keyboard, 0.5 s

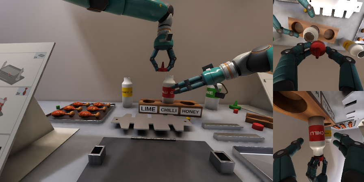R 191 63 400, -71 43 56, -62 -2 -78, 82, tips 0 -50 145, 12 49 147, -12 49 147. L 126 -25 460, 0 100 -1, -100 0 2, 33, tips 0 25 145, 12 -26 146, -12 -25 146. Base. Head 37 11. Camera 190, 0 19 98, 100 0 0

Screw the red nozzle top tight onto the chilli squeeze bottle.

L> d27 f5 q1 x15
